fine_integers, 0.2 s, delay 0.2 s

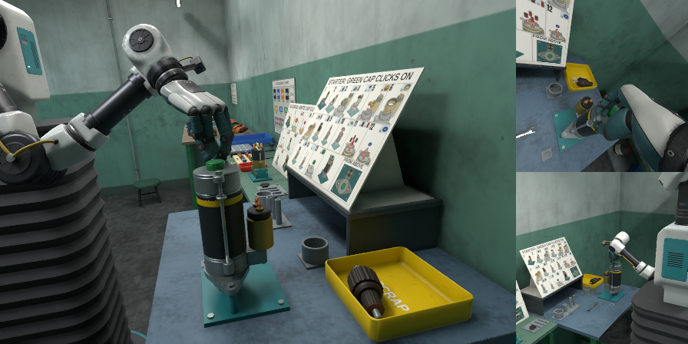R 490 -407 252, 5 -4 -100, 69 -72 6, 14, tips 15 32 124, 24 60 125, 6 62 125, -10 41 62, -22 40 56. Base. Camera 461 -972 361, 18 95 -25, 98 -20 -7
48954,-40727,25218,28642,11450,505,1412,1510,3200,12415,2381,6008,12513,643,6217,12519,-985,4128,6248,-2203,4026,5647,0,0,0

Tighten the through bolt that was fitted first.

48733,-40746,25352,21724,21750,170,1696,1510,3100,12415,2382,6257,12497,643,6299,12523,-981,4108,6602,-2158,3999,5839,-6,6,4
